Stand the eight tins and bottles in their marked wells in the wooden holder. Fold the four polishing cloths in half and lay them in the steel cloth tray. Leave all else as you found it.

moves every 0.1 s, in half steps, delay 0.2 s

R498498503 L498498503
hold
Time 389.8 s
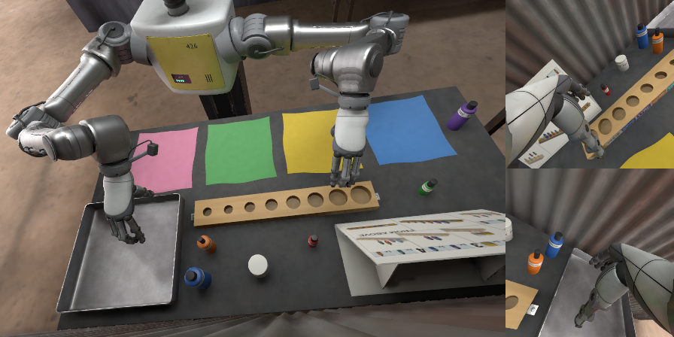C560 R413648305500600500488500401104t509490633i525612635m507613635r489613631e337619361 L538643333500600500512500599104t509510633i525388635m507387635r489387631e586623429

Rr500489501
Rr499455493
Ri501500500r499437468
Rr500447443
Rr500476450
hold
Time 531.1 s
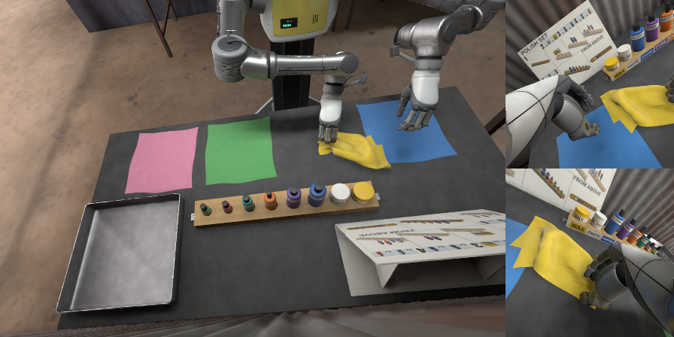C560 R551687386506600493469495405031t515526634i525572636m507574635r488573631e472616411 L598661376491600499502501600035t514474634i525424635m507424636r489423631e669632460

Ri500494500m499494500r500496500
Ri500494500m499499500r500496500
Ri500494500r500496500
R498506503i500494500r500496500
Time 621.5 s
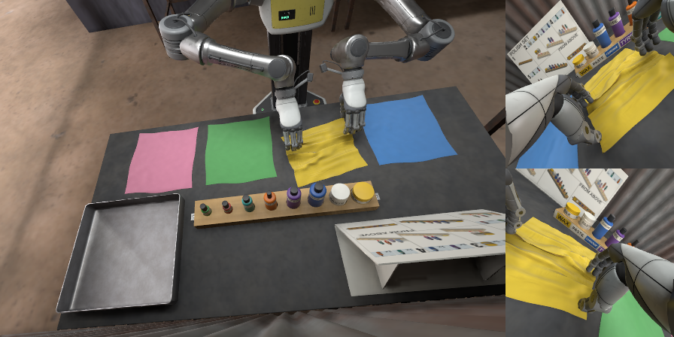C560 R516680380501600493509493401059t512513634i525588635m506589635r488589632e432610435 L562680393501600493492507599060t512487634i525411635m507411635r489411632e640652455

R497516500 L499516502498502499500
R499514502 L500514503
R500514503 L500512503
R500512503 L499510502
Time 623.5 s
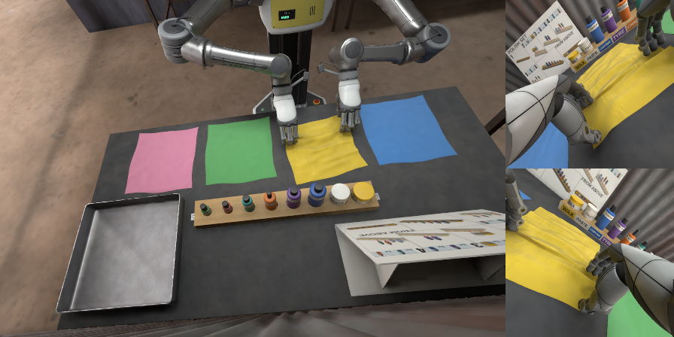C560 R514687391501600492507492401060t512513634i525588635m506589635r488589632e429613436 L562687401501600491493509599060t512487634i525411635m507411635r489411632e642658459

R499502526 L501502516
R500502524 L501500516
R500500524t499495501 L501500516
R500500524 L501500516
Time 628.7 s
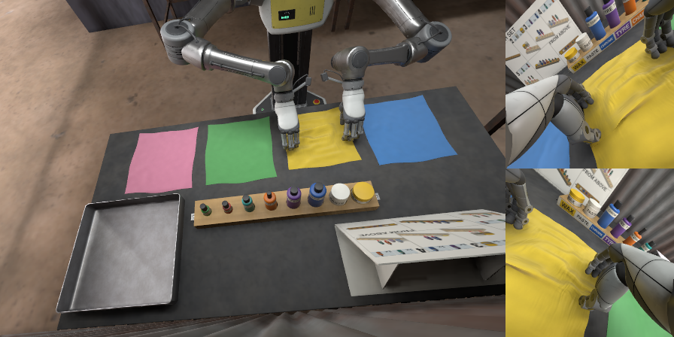C560 R515687386500600499507499400046t513519634i525580635m506583635r488581632e431614435 L563687391500600499493501600052t513484634i525416635m507416635r489416632e640655456

Ri500495500m500495500r500494500 Lt501495500i500505500m500505500r500506500
Rt501504500i500495500m500495500r500495500 Li500505500m500505500r500506500
Rt501504500i500495500m500494500r500494500 Li500505500m500505500r500506500
Rt501504500i500495500r500494500 Lt501494500i500505500m500505500r500506500
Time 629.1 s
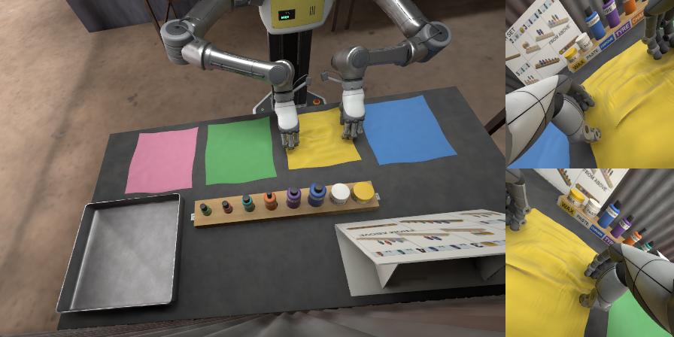C560 R515687386500600499507499400038t514522634i525574636m506579636r489574632e431614435 L563687391500600499493501600045t513483634i525422635m507422635r489423632e640655456

R500502503t501504500i500495500m500494499r500495500 Lt501494500i500505500m500505500r500506500
Rt501504500i500494500m500499499r500494500 Lt501493500i500505500m500505500r500506500
Rt501505500i500494500r500494500 Lt501493500i500505500m500505500r500506500
Ri500494500r500494500 Lt500498500i500505500m500505500r500506500
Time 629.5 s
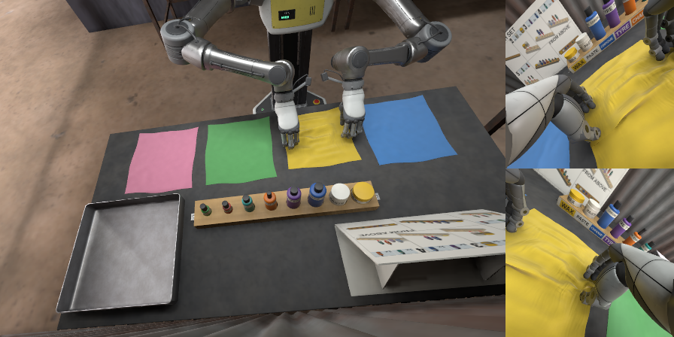C560 R515687386500600499507499400030t515526634i525568636m506576636r489567632e432614435 L563687391500600499493501600036t513481634i525428635m506428635r489430632e640655456

Rt501505500i500493499r500494500 L500502500i500505500m500505500r500506500
Rt501505500i500497499r500494500 Li500505500m500505500r500506500
Rt501505500r500494500 Li500505500m500505500r500506500
R500502503500500500500t501505500r500494500 Li500506500m500506500r500506499
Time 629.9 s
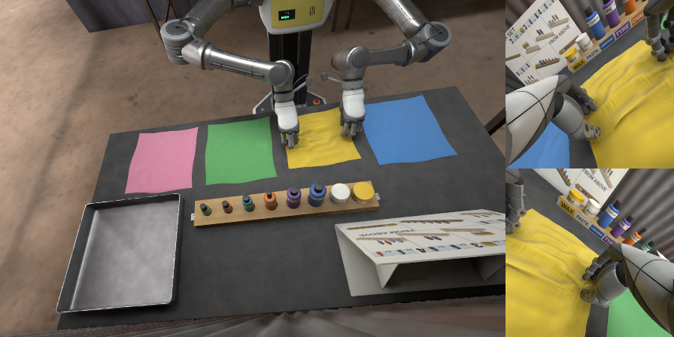C560 R515687385500600499507499400023t515531634i525564637m506576635r489559632e431614435 L563687391500600499493501600030t513480635i525435636m507434635r489438632e640655456

Rt501506500 Li500506500m500506500r500506499
Rt501506500 Li500506500m500506500r500505500
Li500507499m500507499
Rt501509498i499495499m500498500r500511499 Li500507499m500502499
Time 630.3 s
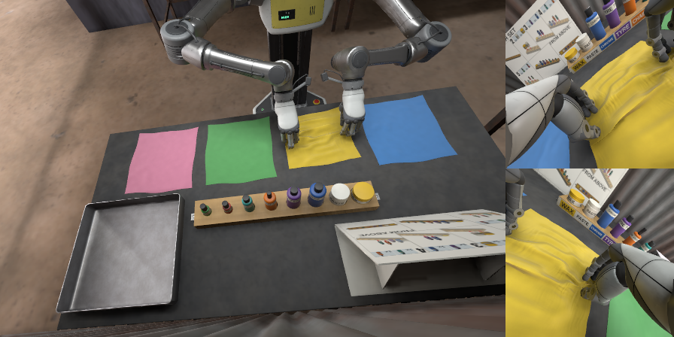C560 R515687386500600499507499400020t516533635i525562636m506576635r489553632e431614435 L563687391500600498493502600025t513480635i525440636m507438636r489444631e640655456

Rt502516495i498491497m500496499 Lt501488498i499504498m500504498
Rt502522493i498489497m500494499 Lt502481497i498506498m499505498
Rt502517494i499492497r500502500 Lt503476495i498507497m499507497
Rt501514495 Lt502481496i499505498m499507498
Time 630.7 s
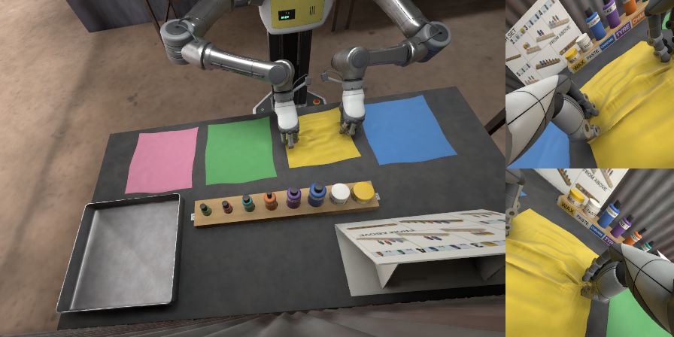C560 R515687386500600499507499400012t517538634i524559635m506574635r489559631e431614435 L563687391500600498493502600016t514478634i525449635m507442636r489448632e640655456

Rt501514495i499491497m500498500 Lt500488497i498506497m500506498
Rt501514495 Lt500490497i498506497
Rt501514495r500499500 Lt500489497m500506498
Rt501514495 Lt500489497
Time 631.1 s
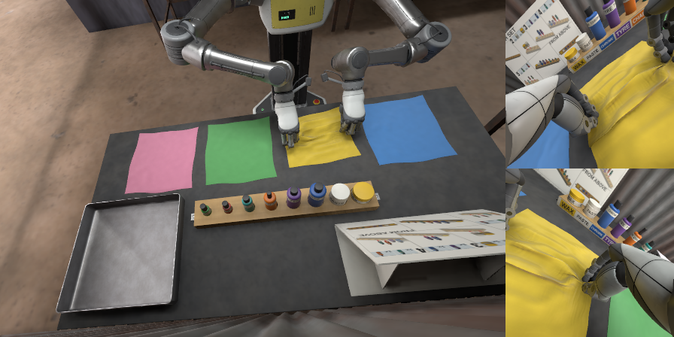C560 R515688386500600499507499400005t517543633i525558635m506569634r489562631e431614435 L563688391500600498493502600000t517461632i524452633m506447634r489448632e640655456

Rt501514495m500499500r500498500 Lt500489497
Rt501514495i498490497 Lt500489496
Rt501514495 Lt500489496m500506497
Rt501515494 Lt500489496
Rt501515495i497489496m500498500 L500502500t500489496
Rt501515495 L500502497t500489496
Rt501515495r500499500 L499502492t500489496
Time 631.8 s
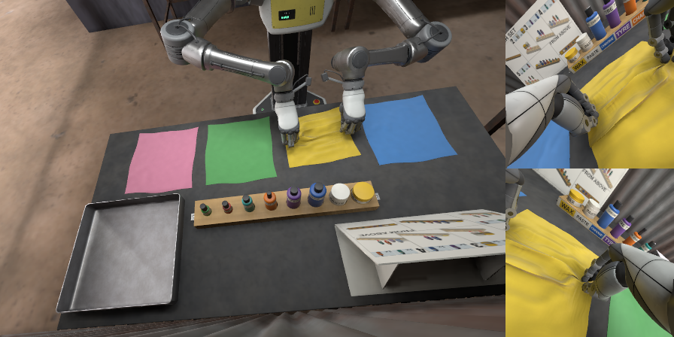C560 R515687386500600499507499400004t517543633i526558636m506568634r489559631e431614435 L563687391500600498493502600000t517461633i524452633m507447635r489448632e640655456

Rt501516494m500498499 L500500486t500489497m499506498
Rt501516494i497488495r500498500 L501502481t500489497
Rt501516494 L502502480t501488496
Rt501516494 L505500479t501487496
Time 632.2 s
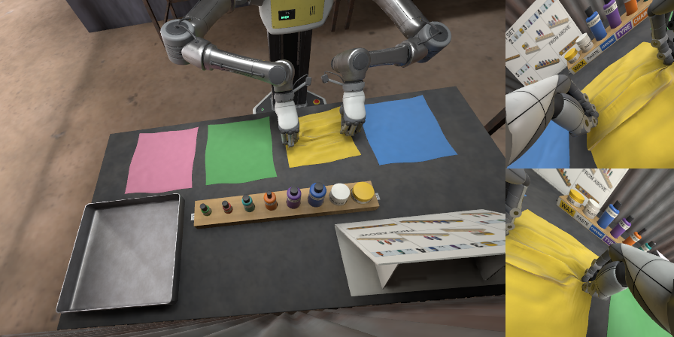C560 R515687386500600499507499400003t517544634i525559636m506567634r489559631e431614435 L563687389500600499494501600000t517461633i524452633m507448635r489448632e639655455

Rt501516494 L503500478t501487496
Rt501516494 L503500478t501487496
Rt501516494 L502500480t501487496
Rt501516494 L501500481t501487496
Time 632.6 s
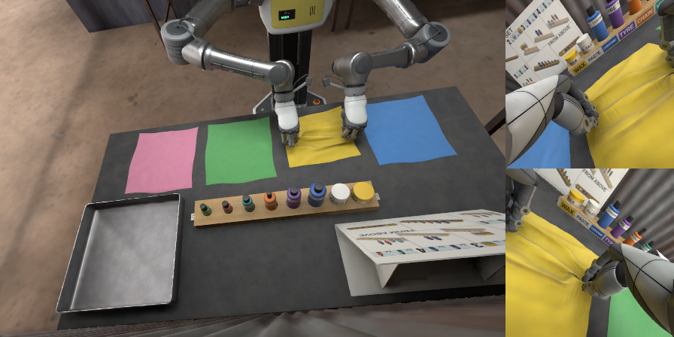C560 R515687386500600499507499400003t517544634i525559636m506567634r489557631e432614435 L563688384500600499494501600000t517462633i524452633m507450635r489448632e638654454

Rt501516494 L501496484t501487496
Rt501516494 L502488487t501488496i499504498m500503498
Rt501516494 L502480494t501492499i500498501m500498499r500496500
Rt501516494 L500478500t500498501i501490502m500492500r500492500
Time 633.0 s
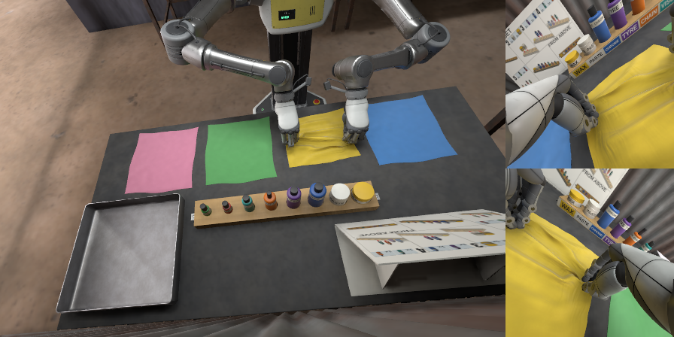C560 R515687386500600499507499400003t517544634i525559636m506567634r489557631e432614435 L563687380500600499493501600000t517462633i524452633m507449635r489448632e637653453

R498502503t501516494 L499482504t499503501i501488501m499488500r500491499
Rt501516494 L498490506t500502501i500491500m500492500r500493500
Rt501516494 L498494506t499504500i500488500m500493500r500492500
Rt501516494 L499496509t500500501i500495500m500499500r500497500
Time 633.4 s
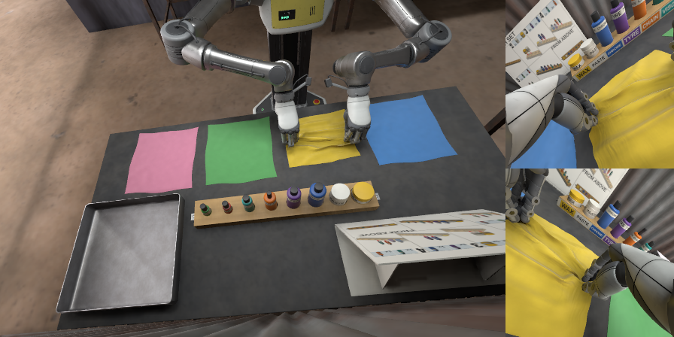C560 R515687386500600499507499400003t518544634i525559636m506567634r489557631e431614435 L564683380500600498493502600004t517461634i525443636m506439635r489440631e637652452

Rt501516494 L499498509t499503500i500495500m500496500r500496500
Rt501516494 L499498509
Rt501516494 L499498509t499506500i500495500m500494500r500494500
Rt501515494 L499498509t500502500i500499500m500499500r500498500
